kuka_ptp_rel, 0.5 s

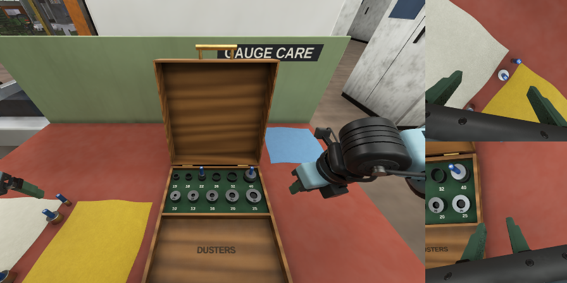R joints 123 61 -98 135 -100 81 -115, 406 -234 151, 26 4 -96, 17 -99 1, 34. L joints 82 101 -62 122 -97 76 -132, 369 515 140, 23 9 -97, 41 -91 1, 110. Torso joints 447. Base. Head 0 41. Camera 174 0 519, 75 0 -66, 0 -100 0

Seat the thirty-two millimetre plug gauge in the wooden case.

R: PTP_REL {A1 -0.05, A2 0.01, A3 -0.02, A4 0.04, A5 -0.05, A6 -0.01, A7 0.04}
L: PTP_REL {A1 4.71, A2 -2.23, A3 -7.51, A4 1.41, A5 -3.92, A6 -2.00, A7 0.26}
